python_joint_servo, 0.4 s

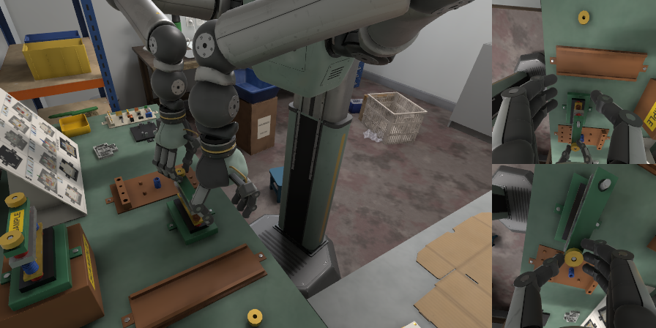R joints 103 13 -108 106 -72 6 169, 468 -16 137, 4 0 -100, 97 23 4, 27, tips 0 -23 145, 23 20 147, 0 22 147, -23 20 147. L joints 122 36 -128 110 -66 19 -33, 498 221 182, -4 1 -100, 98 -21 -4, 52, tips 0 36 145, 23 -34 146, 0 -34 147, -23 -34 146. Torso joints 743. Base. Camera 750 564 600, -54 -61 -58, -75 66 0
right.servo_j([1.802, 0.233, -1.879, 1.847, -1.264, 0.103, 2.945])
right.gripper.move(0.027)
right.move_thumb(0.000, -0.023, 0.145)
right.move_index(0.023, 0.020, 0.147)
right.move_middle(0.000, 0.022, 0.147)
right.move_ring(-0.023, 0.020, 0.147)
left.servo_j([2.123, 0.632, -2.229, 1.926, -1.158, 0.331, -0.576])
left.gripper.move(0.052)
left.move_thumb(0.000, 0.036, 0.145)
left.move_index(0.023, -0.034, 0.146)
left.move_middle(0.000, -0.034, 0.147)
left.move_ring(-0.023, -0.034, 0.146)
torso.move(0.743)
base.move(0.000, 0.000, 0.000)

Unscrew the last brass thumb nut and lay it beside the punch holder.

right.servo_j([1.802, 0.231, -1.881, 1.844, -1.261, 0.104, 2.916])
right.gripper.move(0.008)
right.move_thumb(0.000, 0.013, 0.125)
right.move_index(0.023, 0.000, 0.139)
right.move_middle(0.000, 0.002, 0.139)
right.move_ring(-0.023, 0.001, 0.139)
left.servo_j([2.122, 0.632, -2.229, 1.925, -1.158, 0.332, -0.577])
left.gripper.move(0.053)
left.move_index(0.023, -0.035, 0.146)
